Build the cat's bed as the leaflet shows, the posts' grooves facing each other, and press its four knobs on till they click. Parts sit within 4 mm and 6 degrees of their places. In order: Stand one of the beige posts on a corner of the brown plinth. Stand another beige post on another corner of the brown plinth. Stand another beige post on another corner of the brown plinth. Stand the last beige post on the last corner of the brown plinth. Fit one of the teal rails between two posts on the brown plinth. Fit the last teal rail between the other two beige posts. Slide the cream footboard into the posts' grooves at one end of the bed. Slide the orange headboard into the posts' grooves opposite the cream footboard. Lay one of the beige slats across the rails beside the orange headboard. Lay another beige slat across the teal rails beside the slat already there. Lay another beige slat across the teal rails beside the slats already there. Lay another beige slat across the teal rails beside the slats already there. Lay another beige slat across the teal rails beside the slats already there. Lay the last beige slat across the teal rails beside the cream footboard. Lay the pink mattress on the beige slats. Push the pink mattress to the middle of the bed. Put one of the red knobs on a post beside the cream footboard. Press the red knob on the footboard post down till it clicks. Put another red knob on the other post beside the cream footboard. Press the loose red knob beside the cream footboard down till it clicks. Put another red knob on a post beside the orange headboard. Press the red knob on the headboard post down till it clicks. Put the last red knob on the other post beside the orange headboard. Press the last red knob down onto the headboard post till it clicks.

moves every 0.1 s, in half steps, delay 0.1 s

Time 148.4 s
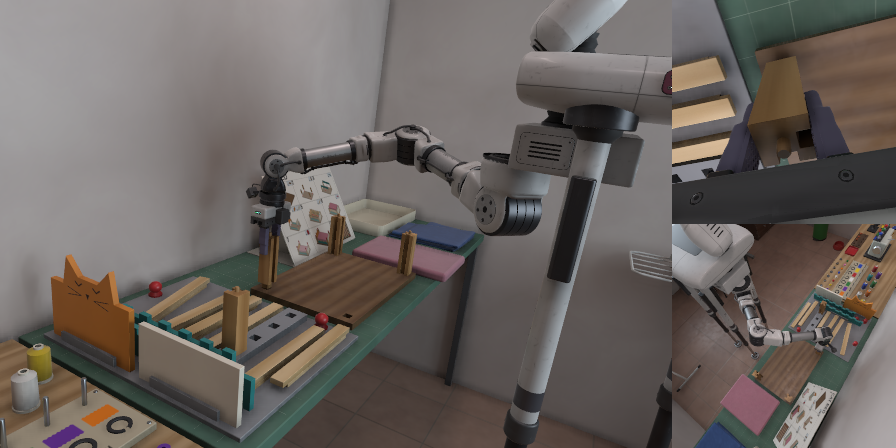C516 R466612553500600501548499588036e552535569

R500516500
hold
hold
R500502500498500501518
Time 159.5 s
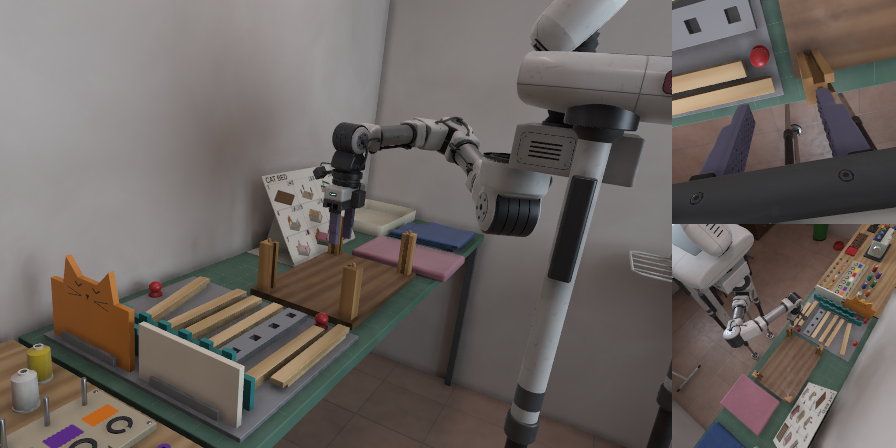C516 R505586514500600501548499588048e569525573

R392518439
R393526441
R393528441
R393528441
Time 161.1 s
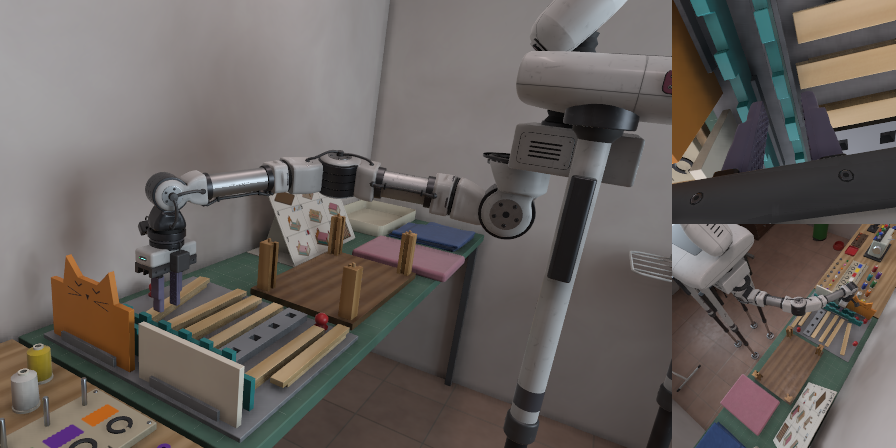C516 R426616469500600500548500588030e505550512

hold
hold
R499530503
R499558503
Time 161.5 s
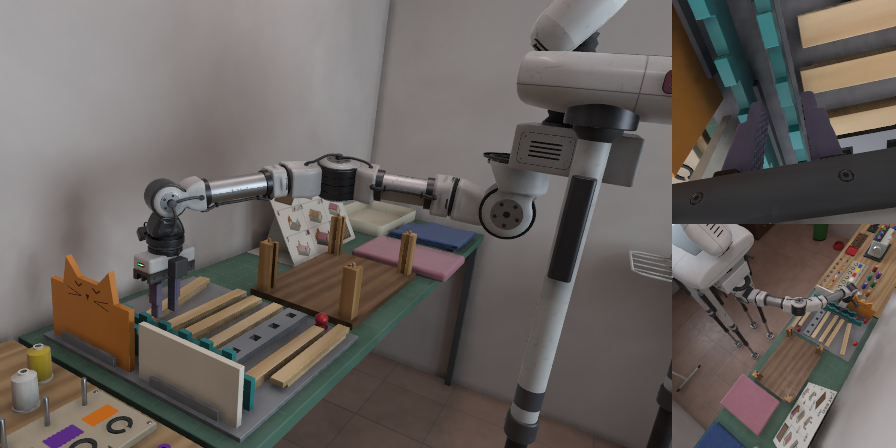C516 R426617469499600500548500588030e505551512

R500562500
R500548500
R500526500
hold
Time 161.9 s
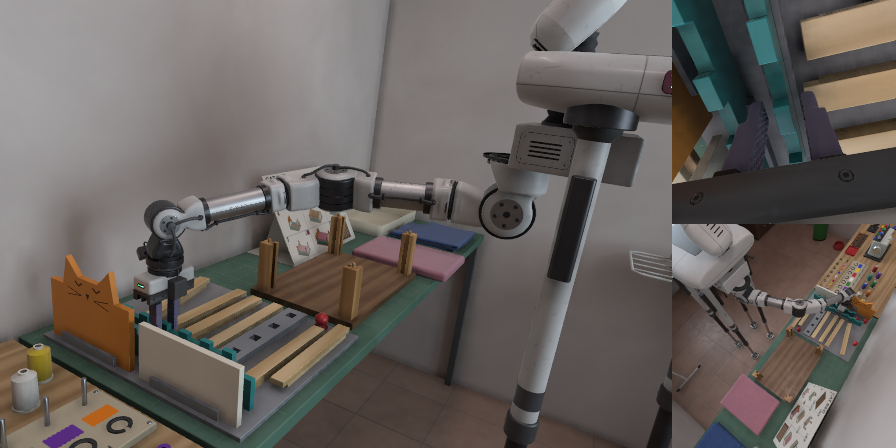C516 R426629469499600500548500588030e505556511

hold
R500500500500500500470
hold
hold
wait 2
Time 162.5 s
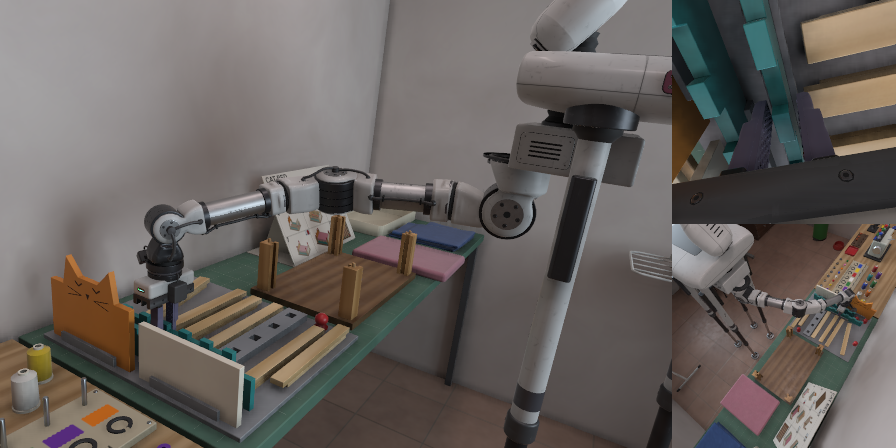C516 R426630469499600500548500588012e505556511

hold
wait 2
R500474500
R501444502500498500500
R503412507500496500500
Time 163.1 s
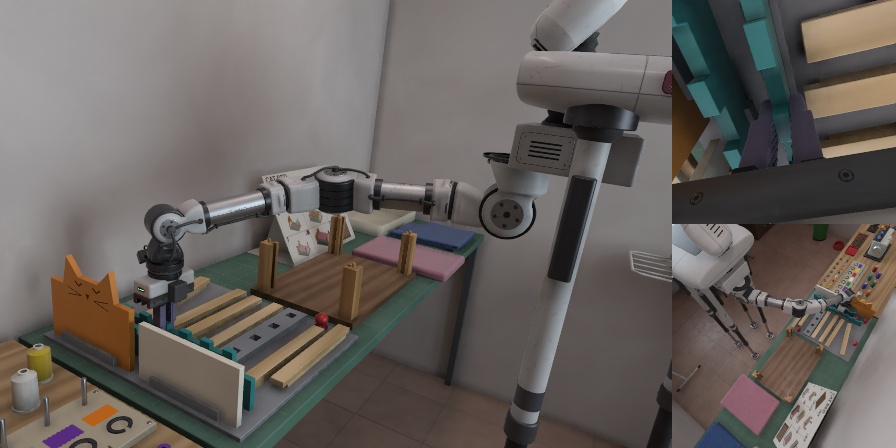C516 R426626469499600500548500588012e505553512

R510398519502494499500
R524400546504484498500
R540412574503472497500
R550430598503466497500
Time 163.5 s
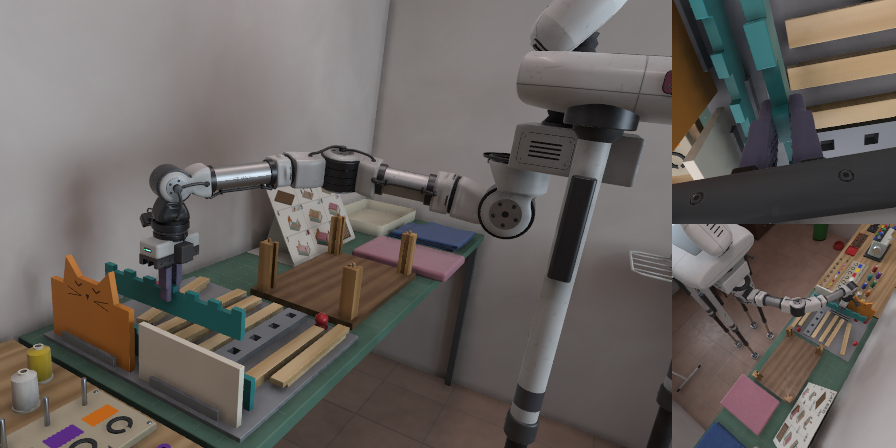C516 R431603479500600503536498593012e509541523

R557446608506462498500
R561462613506460498500
R563470617507458497500
R561474618507458497500
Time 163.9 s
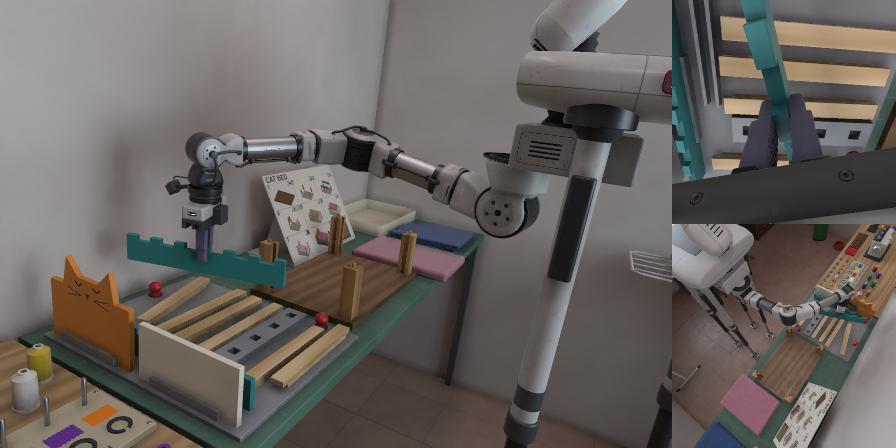C516 R442595500500600507511494599012e523534544

R561476618506458499500
R561476618506458499500e585486577
R561476618506458499500e586490570
R560476616507458501500e592490563
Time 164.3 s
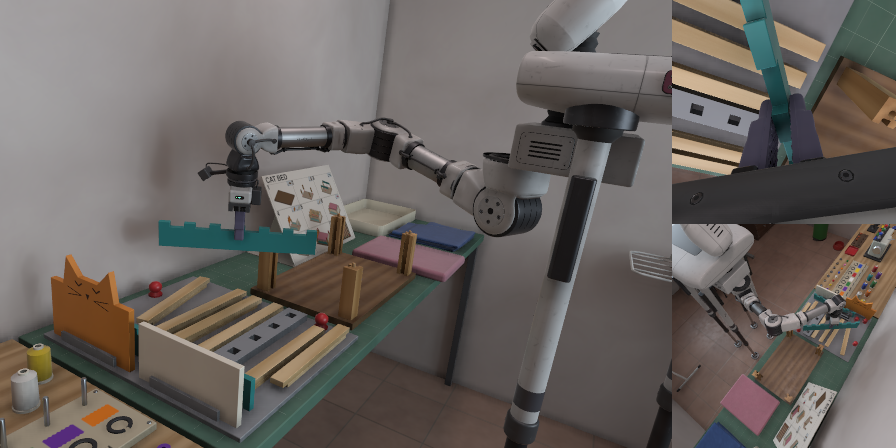C516 R455590526497599512479488597012e541530560

R560476616507458501500
R560476616507458501500
R559476614506460504500
R559476614506460504500
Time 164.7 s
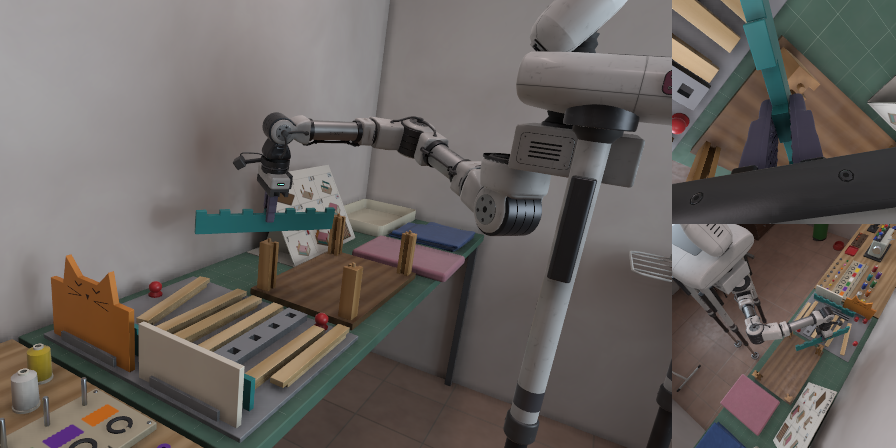C516 R468585551492599515450483585012e562528572

R559478614506458504500
R557484615506458504500
R557492615506458504500
R554510607505462507500
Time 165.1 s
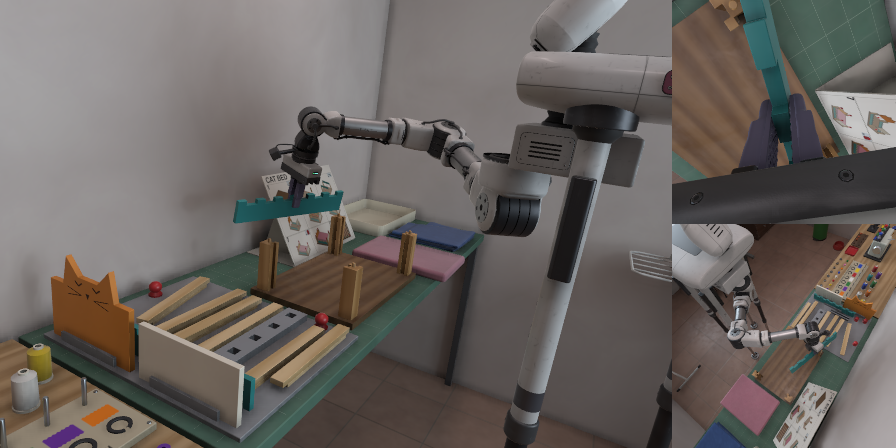C516 R481581576484597515427478564012e583531577

R548530593504466505500
R531548558503478503500
R515554526501488502500
R506534508
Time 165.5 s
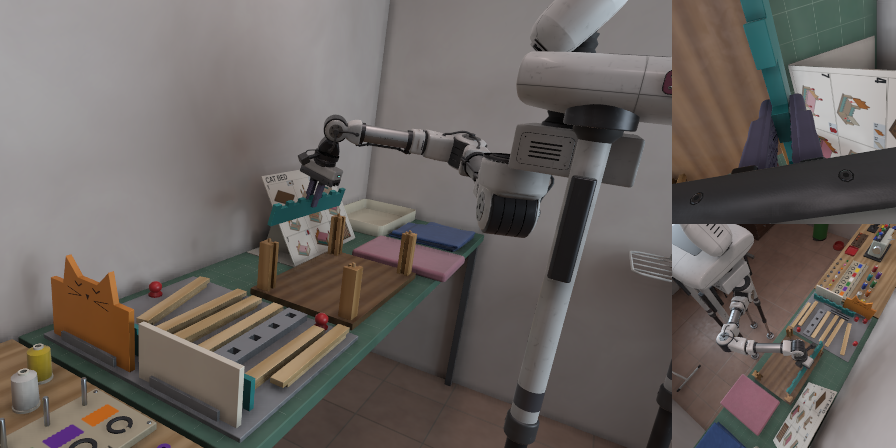C516 R490588593478597513416474547012e594539580

R501510502
R500500500
hold
R499502498
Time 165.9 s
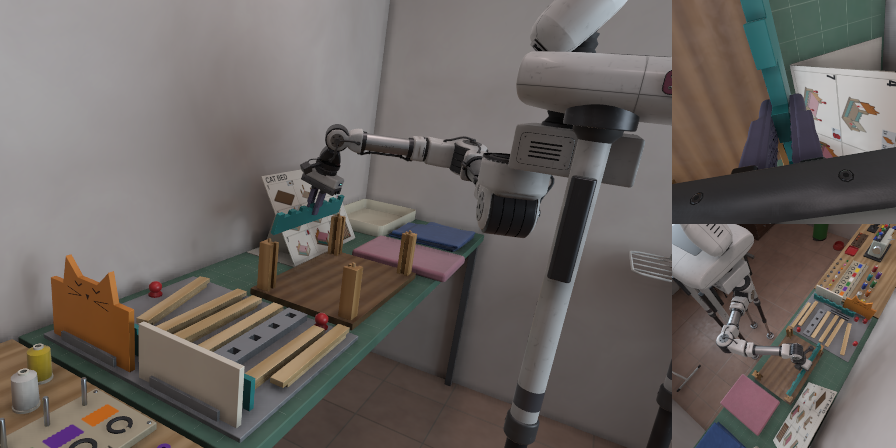C516 R490591594478597513415474546012e594540580

R499510498
R499520498
R500520500
R500514500
